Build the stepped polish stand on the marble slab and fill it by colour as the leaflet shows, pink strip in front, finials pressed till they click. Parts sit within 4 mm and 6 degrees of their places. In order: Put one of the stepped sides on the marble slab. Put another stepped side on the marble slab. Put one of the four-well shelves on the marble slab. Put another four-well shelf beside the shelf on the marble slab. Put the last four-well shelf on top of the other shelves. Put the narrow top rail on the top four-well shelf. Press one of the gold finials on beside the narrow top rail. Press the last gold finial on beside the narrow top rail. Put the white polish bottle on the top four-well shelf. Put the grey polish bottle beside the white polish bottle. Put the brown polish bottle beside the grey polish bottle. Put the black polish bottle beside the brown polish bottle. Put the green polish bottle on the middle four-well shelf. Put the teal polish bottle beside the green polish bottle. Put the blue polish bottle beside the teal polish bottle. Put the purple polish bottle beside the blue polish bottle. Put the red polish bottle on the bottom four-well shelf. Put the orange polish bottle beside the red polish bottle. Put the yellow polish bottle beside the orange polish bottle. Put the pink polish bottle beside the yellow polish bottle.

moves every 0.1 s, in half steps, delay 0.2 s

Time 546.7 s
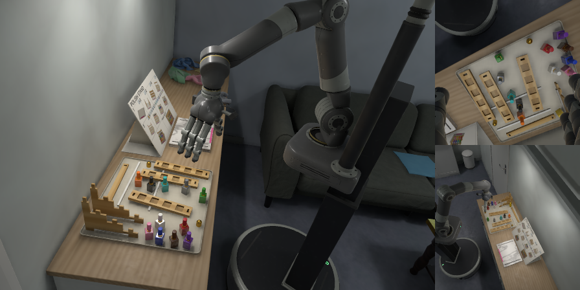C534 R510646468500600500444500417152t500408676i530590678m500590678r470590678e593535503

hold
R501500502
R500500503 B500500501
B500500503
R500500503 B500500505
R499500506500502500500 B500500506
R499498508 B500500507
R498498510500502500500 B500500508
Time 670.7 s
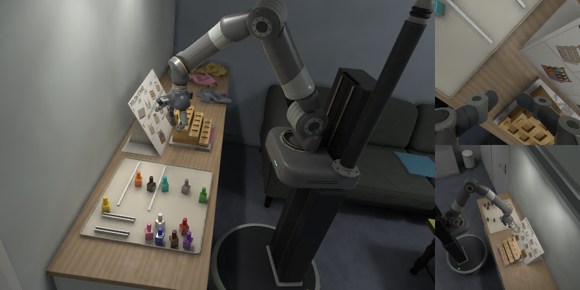C534 R479676530498600505440494580024t500475675i530624657m500522678r470624657e546544485

R498516380
R498518380498498501500
R500518379e510506446
R501516381e510510443
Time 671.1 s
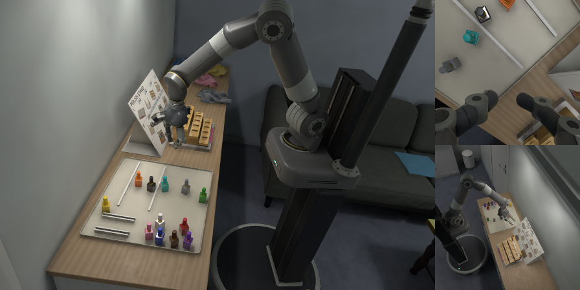C534 R479680503498600505440495580024t500475675i530624657m500522678r470624657e549544474

R500516382
R500518382
R500518382
R500516379497498500500
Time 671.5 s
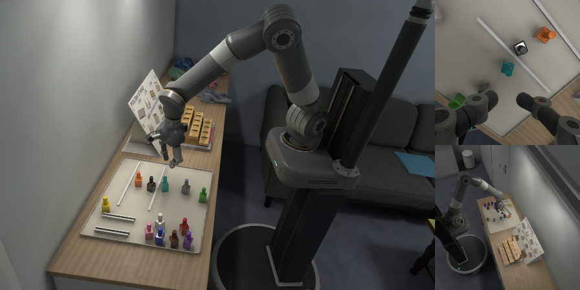C534 R479684473497600505440494580024t500475675i530624657m500522678r470624657e552547461

R500516379
R499518385
R500528395
R499536413
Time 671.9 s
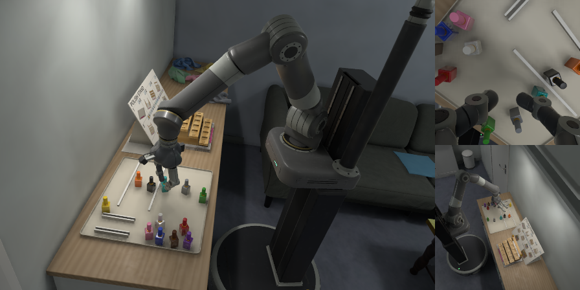C534 R479688447498600504439495579024t500475675i530624657m500522678r470624657e553552449

R500540446
R499536480
R500522497
hold
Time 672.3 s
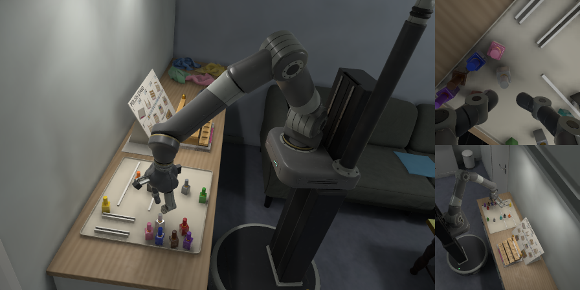C534 R479696434498600504439495579024t500475675i530624657m500522678r470624657e551559441

hold
hold
R498520501
R497538503
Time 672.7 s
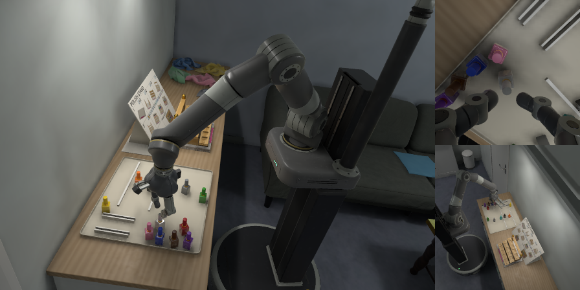C534 R479697434497600504439495579024t500475675i530624657m500522678r470624657e550559441

R498540501
R500532503
R501516502
R500504500
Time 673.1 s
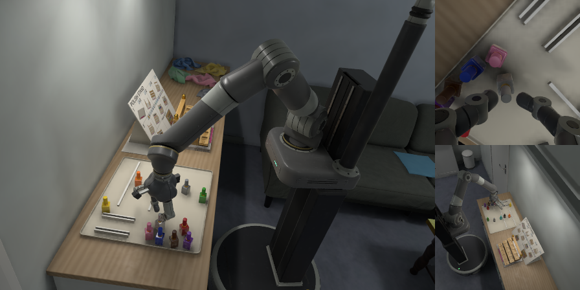C534 R479705434498600504439496579024t500475675i530624657m500522678r470624657e546563440

hold
hold
R500502500t500504500m500496500
hold
R500502500m500496500
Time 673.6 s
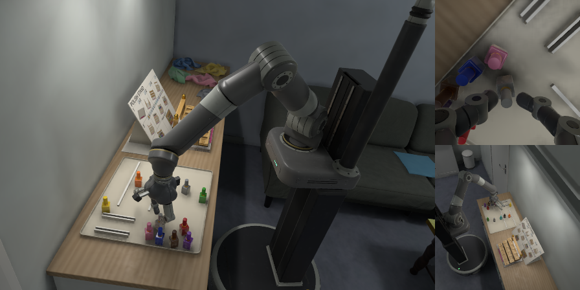C534 R479706434497600504439496579023t500476675i530624657m500522678r470624657e546564440

Rt500504500m500496500
Rt500504500m500496500
R500496500m500496500
R500480500t500499500m500499500
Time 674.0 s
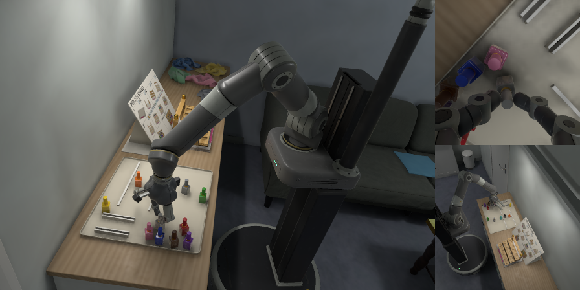C534 R479706434497600504439496579013t500480676i530624657m500517678r470624657e546564440

R499460506t500503498i500499501m500493497r500498502
R503444529500504500500t500507497i500495504m500487494r500493506
R504438556500510500500t500511496i500492507m500484493
R504450584500514500500i500492506r500492506
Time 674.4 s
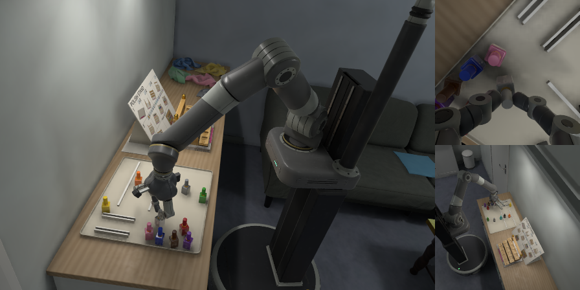C534 R479697438497600504441495580011t500481675i530622660m500515677r470621660e549559442

R506466606500516500500i500492506r500492506
R505474614502518499500i500492506r500492506
R505476614502518499500i500492505m500485494r500492505
R505476614502520499500i500492505r500492505
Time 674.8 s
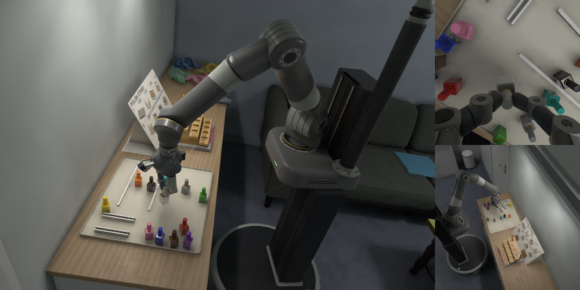C534 R480689461497600504452495587010t500482675i530612667m500515677r470612667e551550453

R507474613500522500500i500492505r500492505e499484540
R505474614500522500500i500492505r500492505
R507476613502522499500i500493504r500492505
R505474614502522499500
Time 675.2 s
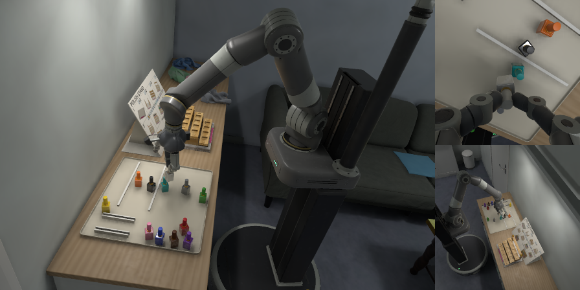C534 R481684484498600504465496593010t500482675i530604672m500515677r470603672e551546463

R507474613502524499500
R507474613500524500500
R507476613500522500500i500498501
R507476613502522499500
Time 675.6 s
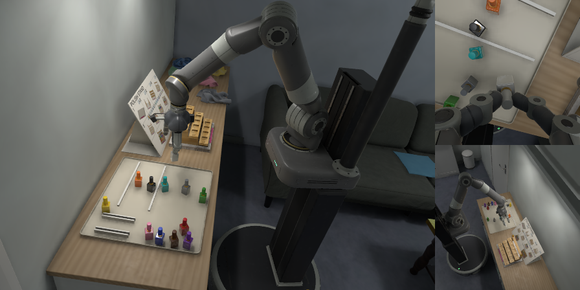C534 R483678512499600504484496599010t500482675i530599675m500515677r470598676e550544473

R505474614502524499500
R507474613500522500500
R505474614500520500500
R505476614502520499500
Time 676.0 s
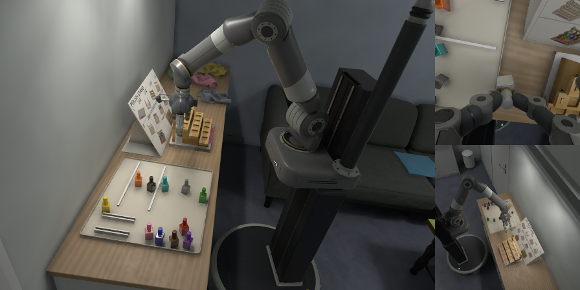C534 R484673534500600504499496600010t500482675i530598676m500515677r470598676e546545482

R507476613503520500500
R507478613501518502500
R507484610500518500500
R504514594500514500500
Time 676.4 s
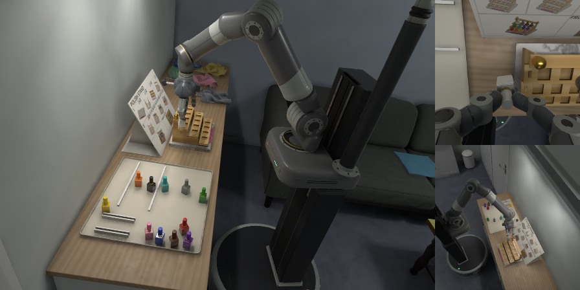C534 R486668559501600504514496599010t500482675i530598676m500515677r470598676e541548492

R502544573501512502500
R503552542503508500500
R501542514
R499524498
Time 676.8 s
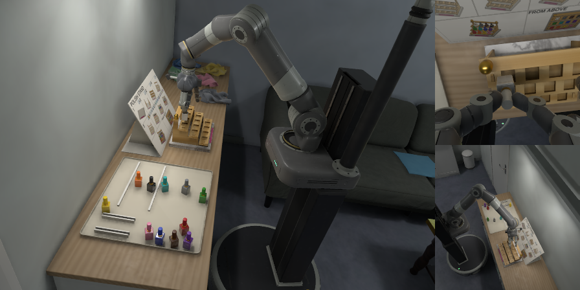C534 R487675576502600504523496597010t500482675i530598676m500515677r470598676e533556502

R500506497501500502500
hold
hold
R499506498500500497500
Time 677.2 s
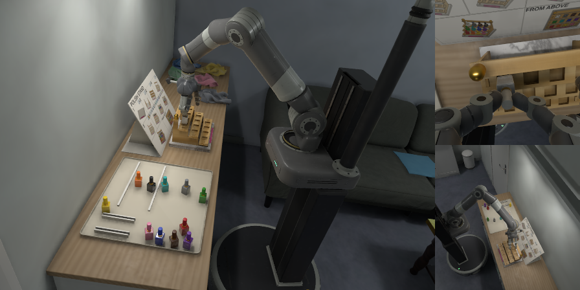C534 R487677576501600504524495597010t500482675i530598676m500515677r470598676e532557503

R497512497499500496500
R497514500499500496500
R498512501
R500512500
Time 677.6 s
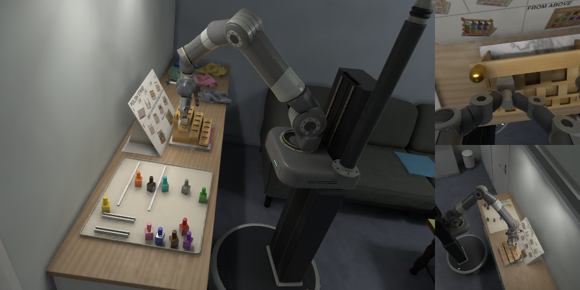C534 R486680576504600504524495597010t500482675i530598676m500515677r470598676e530559503

R502512499
R502508499
hold
hold
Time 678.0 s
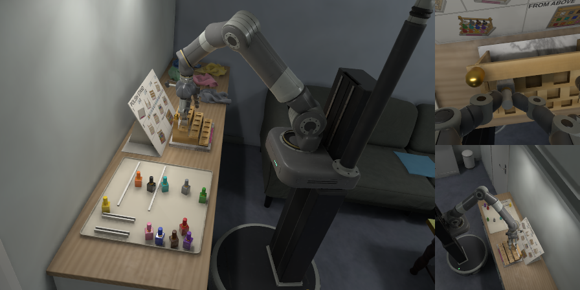C534 R486682576504600504524495597010t500482675i530598676m500515677r470598676e529560503

Rt500508497m500489496
R500498500t500503499m500496499
R500496500t500499500m500501500
R500494500t500498500m500502500
R500482500t500496500m500503499
